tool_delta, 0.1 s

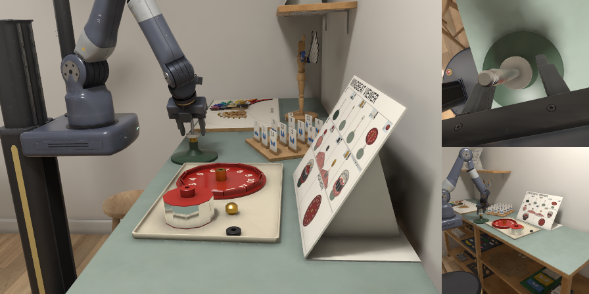R -102 310 1263, 8 87 49, 99 0 -16, 54. Base. Camera 398, -1 28 96, 100 5 0

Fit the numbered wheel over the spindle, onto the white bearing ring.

R496502480 B500500500
